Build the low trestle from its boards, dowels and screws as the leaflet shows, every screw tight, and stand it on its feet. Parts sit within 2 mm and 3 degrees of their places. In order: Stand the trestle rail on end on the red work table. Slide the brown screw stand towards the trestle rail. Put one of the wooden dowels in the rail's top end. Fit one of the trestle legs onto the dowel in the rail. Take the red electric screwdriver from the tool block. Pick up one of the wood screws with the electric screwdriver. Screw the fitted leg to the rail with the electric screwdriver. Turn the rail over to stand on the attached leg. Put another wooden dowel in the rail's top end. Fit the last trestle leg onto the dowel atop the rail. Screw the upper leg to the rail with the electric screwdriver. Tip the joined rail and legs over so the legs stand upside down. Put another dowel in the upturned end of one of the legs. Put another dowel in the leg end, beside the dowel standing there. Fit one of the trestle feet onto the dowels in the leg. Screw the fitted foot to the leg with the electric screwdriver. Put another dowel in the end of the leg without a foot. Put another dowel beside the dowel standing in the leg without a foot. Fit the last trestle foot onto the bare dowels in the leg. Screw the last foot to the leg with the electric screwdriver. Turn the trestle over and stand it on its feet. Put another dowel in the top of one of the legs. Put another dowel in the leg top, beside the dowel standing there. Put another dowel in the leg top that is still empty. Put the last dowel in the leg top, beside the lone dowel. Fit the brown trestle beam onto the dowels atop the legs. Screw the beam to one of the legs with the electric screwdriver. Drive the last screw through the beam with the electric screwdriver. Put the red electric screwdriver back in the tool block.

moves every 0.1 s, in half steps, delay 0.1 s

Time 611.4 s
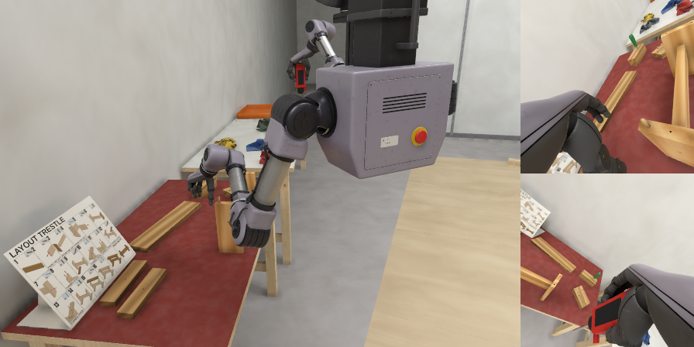C520 R534539662500599515408494538032t494520621i522563623m505571625r486578622l468565610e576541587 L431635561493600500568505427075t515498624i525408626m505408625r489460566l473462559e479622474

Rr503492499l503500500 L430560442500476500500
Rr503492499l503500500 L433562439502476499500
Rr503492499l503500500 L435562436501476497500
Rr503492499l503500500 L436558436499476498500
Rr503492499l502500500 L439558437501478497500
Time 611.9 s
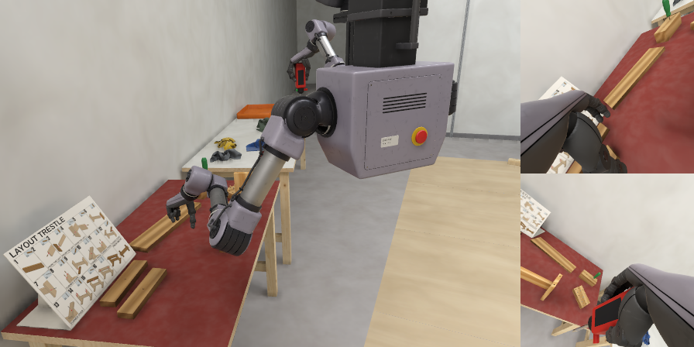C520 R534539662500599515408494538032t494520621i522563623m505571625r486578622l468565610e576541587 L413651545495600499582504443076t515499624i525408626m505408625r489460566l473462559e467614456

Rr503492499l502501500 L438560433501478497500
Rr503492498l502501500 L436560429501476497500
Rr503492498l502500500 L437558431501476497500
Rr503492499l503500500 L440556432502478499500
Rr503492499l503500500 L441554432502478499500
